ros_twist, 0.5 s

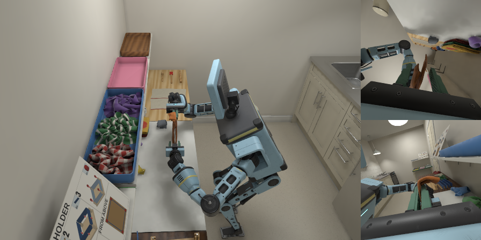R 471 -20 369, 1 100 1, 100 -1 -1, 5. L 478 10 185, 0 -98 -21, 100 0 -1, 45. Base. Camera 518 1239 1348, -5 -78 -62, -100 5 2

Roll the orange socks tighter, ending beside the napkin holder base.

right_twist: {linear: {x: 0.000, y: 0.000, z: 0.000}, angular: {x: 0.00, y: 0.00, z: 0.00}}
right_gripper: {position: 0.006}
left_twist: {linear: {x: 0.000, y: -0.012, z: -0.002}, angular: {x: 0.00, y: 0.00, z: 0.00}}
left_gripper: {position: 0.045}
cmd_vel: {linear: {x: 0.000, y: 0.000}, angular: {z: 0.000}}
